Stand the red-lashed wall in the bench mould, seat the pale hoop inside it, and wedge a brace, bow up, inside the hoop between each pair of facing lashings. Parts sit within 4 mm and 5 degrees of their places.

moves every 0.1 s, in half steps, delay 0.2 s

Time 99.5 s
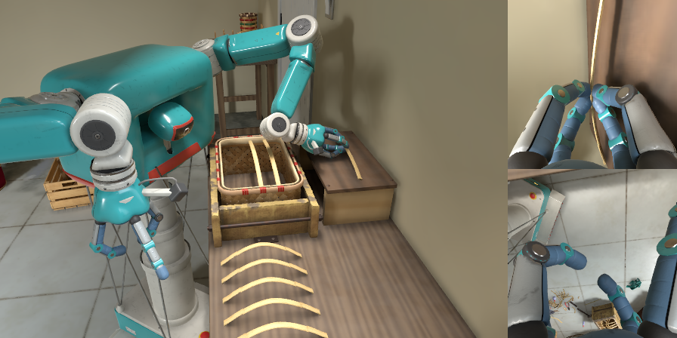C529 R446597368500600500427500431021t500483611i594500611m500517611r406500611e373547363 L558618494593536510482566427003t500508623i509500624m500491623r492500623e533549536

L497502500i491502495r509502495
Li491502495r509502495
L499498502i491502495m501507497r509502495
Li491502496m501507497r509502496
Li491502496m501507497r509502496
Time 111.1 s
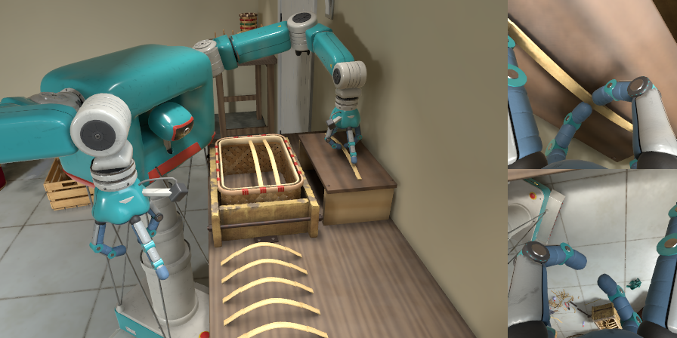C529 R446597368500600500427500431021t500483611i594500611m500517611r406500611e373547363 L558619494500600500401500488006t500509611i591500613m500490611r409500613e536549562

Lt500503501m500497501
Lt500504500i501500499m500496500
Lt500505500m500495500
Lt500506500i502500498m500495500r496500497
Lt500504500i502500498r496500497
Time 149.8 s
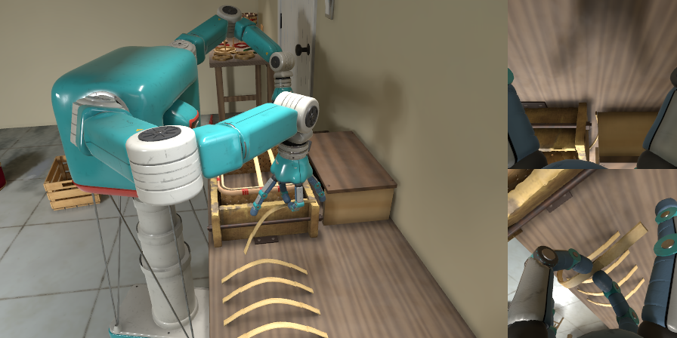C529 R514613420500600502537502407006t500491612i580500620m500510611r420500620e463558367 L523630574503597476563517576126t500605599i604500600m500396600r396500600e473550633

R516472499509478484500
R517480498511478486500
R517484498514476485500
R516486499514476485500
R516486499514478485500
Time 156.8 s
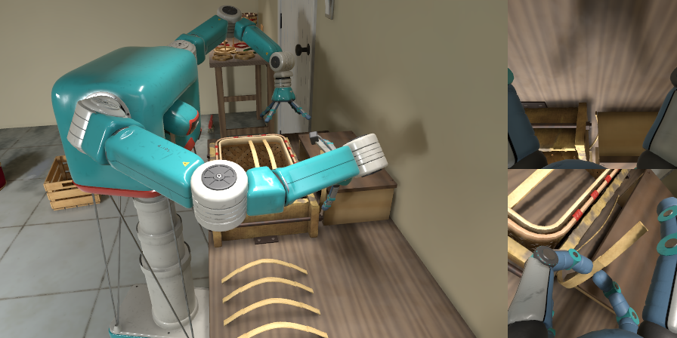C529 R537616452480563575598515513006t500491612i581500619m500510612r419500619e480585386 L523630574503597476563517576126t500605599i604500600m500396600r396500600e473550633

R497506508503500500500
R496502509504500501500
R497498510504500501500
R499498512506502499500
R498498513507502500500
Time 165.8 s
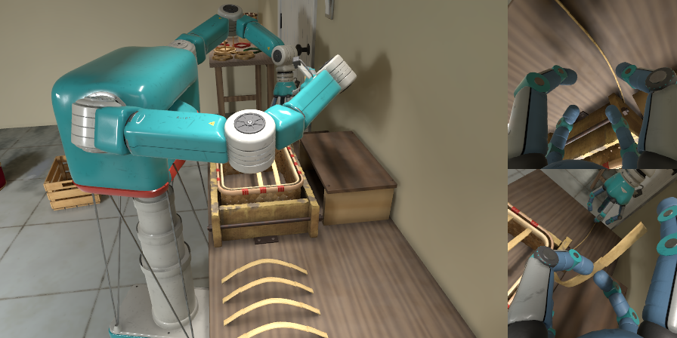C529 R532581504483554582598514511006t500492611i581500619m500511612r419500619e493571411 L525624572502598482600500509046t500534623i525500624m500475624r475500624e475549632

R475478436481518498500 L502496494502534494500t500488500i496500500m500504500r504500500e508492493
R474486435480520497500 L501496496502536494500t500497499i492500498m500507498r507500498
R472490434478520499500 L501496496503536492500t500497500i498500500m500501500r502500500
R474492435480520500500 L502498497505536494500t500497500i497500499m500503499r503500499
R474492438480520500500 L502498494504536495500t500493498i493500497m500506497r506500497
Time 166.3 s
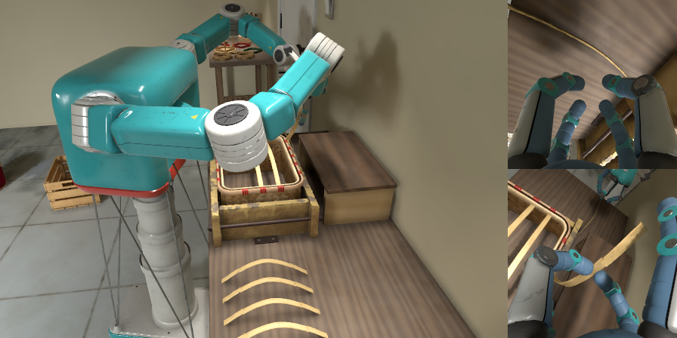C529 R527577488497567574599513493006t500492610i581500619m500511612r419500619e486561394 L526624571502599484597495478028t500524623i518500623m500482623r482500623e478548630

R476498439479522502500 L502498494504536495500t500499500i500500499m500500499r500500499
R478504443479522504500 L502498494502536494500t500499500i503500501m500497501r497500501
R477506448481522506500 L504500495502536494500
R477508448481522506500t500503499m500493495 L504502495504536495500
R478508446481520506500e466468472 L501502496502536497500
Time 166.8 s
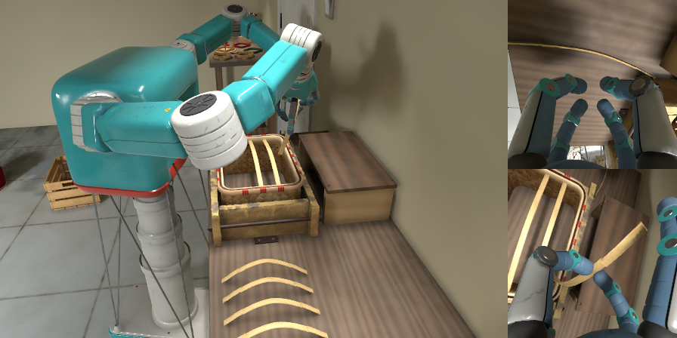C529 R521578470510581558594512468006t500492610i581500619m500511612r419500619e477553382 L527624569502599487582491443025t500520623i519500623m500481623r481500623e480549629

R480508447481520506500e468470476 L501500496502536497500
R478508449482522504500 L502500497504536495500
R480512450481522506500 L504502495504536495500
R480516450481522508500 L502502494502536497500
R479520454483522510500 L504502495502536497500
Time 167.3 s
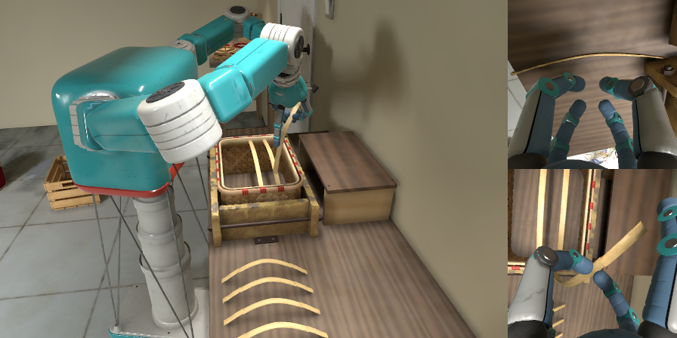C529 R516581456516589542586509449006t500491611i581500619m500511612r419500619e468546375 L528625568501599489560491421025t500519623i520500623m500481623r481500623e483550627

R481524456486524509500 L504504495502536497500
R484528455486524509500 L502504494502536497500
R482528457486522512500 L501504496502536497500
R482528457486524512500 L502504497502536497500e509498492
R482528457486524512500 L501506496504536498500
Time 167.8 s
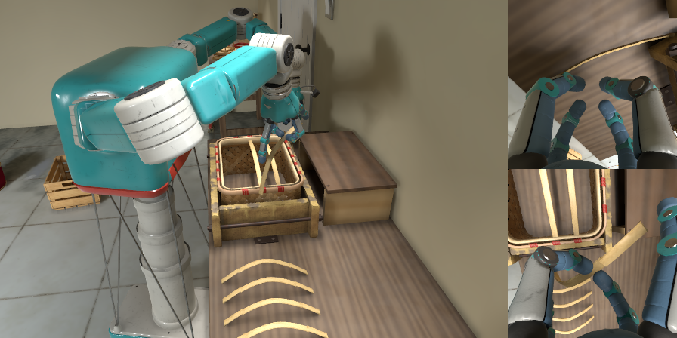C529 R512589442514596524570508429006t500491611i581500619m500511612r419500619e463545371 L529627567500600492526492404025t500519623i520500623m500481623r481500623e485552626

R482530457486524512500 L502506494504536498500
R484534461488522513500 L504506495502536497500
R486538462489522514500 L502506497502536497500
R486542462491524516500 L501506496502536497500
R486548465492524514500e496508495 L501508496503536500500
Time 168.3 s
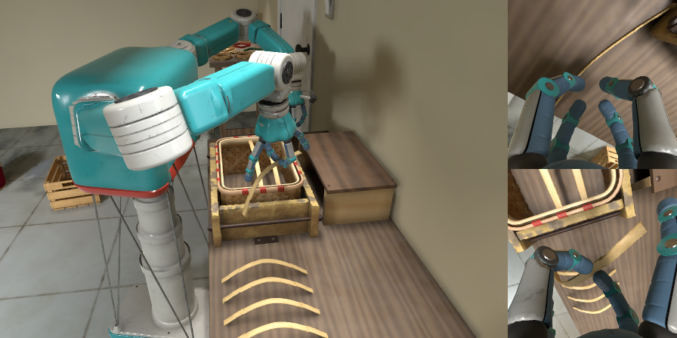C529 R508598432507599511553506416006t500491611i581500619m500511612r419500619e460546368 L530629565501600495495495400025t500519623i520500623m500481623r481500623e488552623

R487550468492524514500 L501510496503536500500
R488550469492524514500 L502510497503536500500
R489552472494524515500 L502510497501538498500
R491552476494524515500 L501510496501538498500
R493556482496522515500 L500512497503536500500
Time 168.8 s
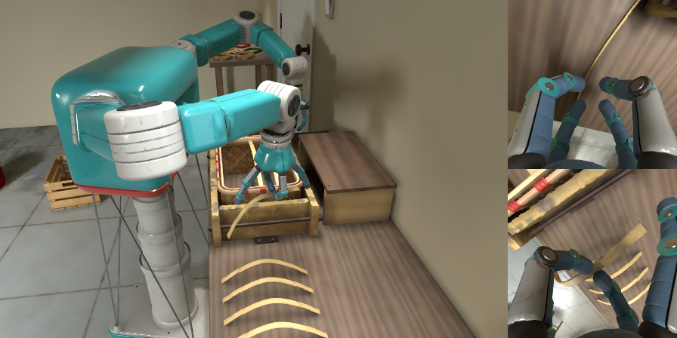C529 R504614422493600504529506404006t500491611i581500619m500511612r419500619e460551366 L531633564500600497457497410025t500519623i520500623m500481623r481500623e491554622

R496558492498520513500 L500514497503534500500
R498556496497518510500 L500514497503532500500
R498550499497514510500 L500512500503528500500
R497538500500512507500 L500508500501520498500
R499524502499508504500 L498506499500512500500
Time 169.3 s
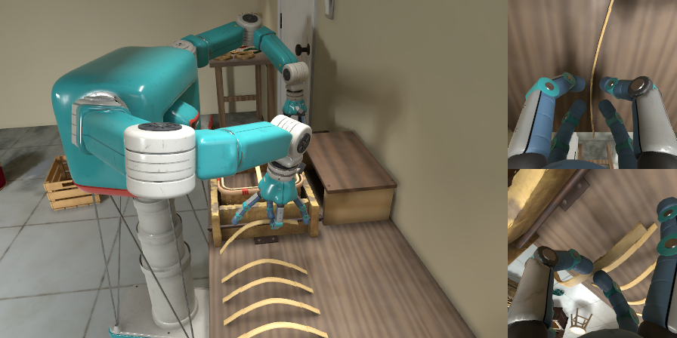C529 R504630420482598503512505401006t500491611i581500619m500511612r419500619e464558367 L531637564500600500432500426025t500519623i520500623m500481623r481500623e493557620

L497502500500506500500
R499500502 L499498502
hold
hold
hold
R498500499498500499500
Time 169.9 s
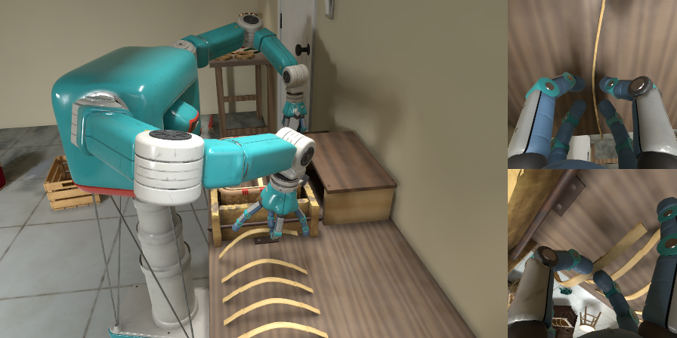C529 R504632420481598503509505401006t500491611i581500619m500511612r419500619e465561368 L531638564500600500429500429025t500519623i520500623m500481623r481500623e493557620

R498504499496500499500
R499506502494498501500t500502498m500493494
R499506502493498500500
R500504500493498500500
R500506500493498500500
R500508500494498498500t500504498m500495497
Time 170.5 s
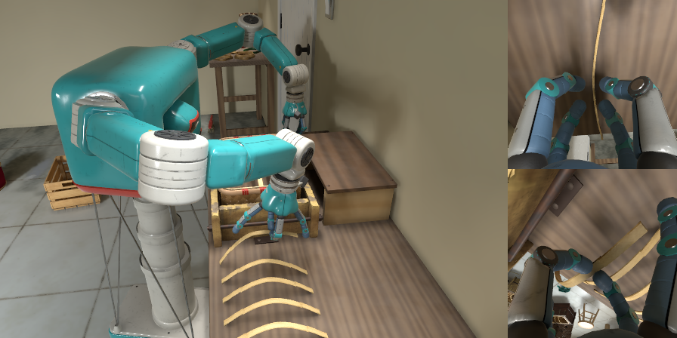C529 R504634420481598498510500401006t500490612i581500619m500510611r419500619e467561369 L531638564500600500429500429025t500519623i520500623m500481623r481500623e493557620

R502510501494498498500
R504514501
R509518502
R509518502
R509518502e510504507
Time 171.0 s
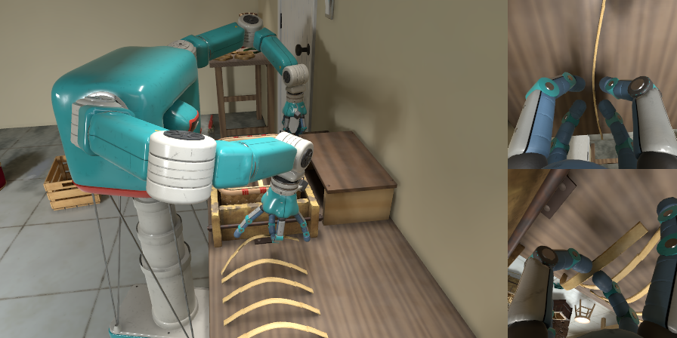C529 R505638420482598494512496401006t500490612i581500619m500510610r419500619e470563371 L531638564500600500429500429025t500519623i520500623m500481623r481500623e493557620

R507516500t500505496m500495498 Le501496498
R504512501
R504512501i500500501m500497499r500500501
R503516500t500502499i498500501m500497499r502500501
R503508502t500503502i515500490m500498503r485500490
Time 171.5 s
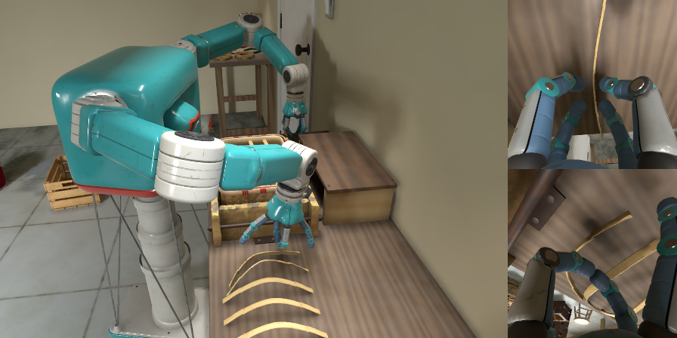C529 R507643420482598494512496401000t500494609i581500619m500506609r419500619e472564373 L531638564500600500429500429025t500519623i520500623m500481623r481500623e493557619

hold
R498498499t500500501m500500501
Rt500504497i503500497m500494496r497500497
Ri497500502m500495497r503500502
hold
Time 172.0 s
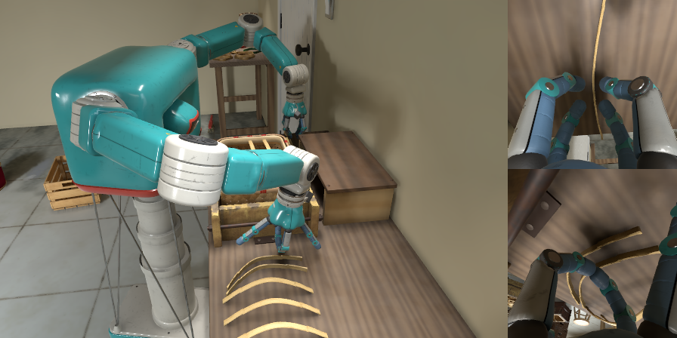C529 R508645420482598494512496401000t500495612i595500610m500506612r405500610e472565374 L531638564500600500429500429025t500519623i520500623m500481623r481500623e493557619

R497486500t500501498i499500501m500498498r501500501 L499500502
R499472502t500494499i502500499m500505499r498500499 L499506502
R500452500t500488500i504500497m500511500r496500497 L498512503
R498434499501500498500t500489500i503500497m500512500 L498516503500502500500
R498416493501498496500m500509501 L496518505
